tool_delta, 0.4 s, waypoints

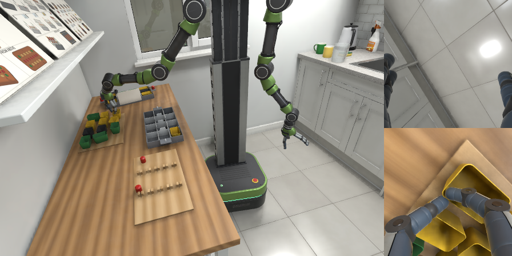R -622 623 1322, 0 100 0, 86 0 -51, 12, tips 0 -8 145, 12 6 144, -12 37 147. L 624 942 1180, 44 87 -25, -75 50 43, 126, tips 0 75 145, 12 -74 147, -12 -74 147. Base. Camera 1539, -5 53 85, 100 10 0

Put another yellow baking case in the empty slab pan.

R506513442500500500497t500502499i500498499m500500500 L500500500500500500500 B500500500
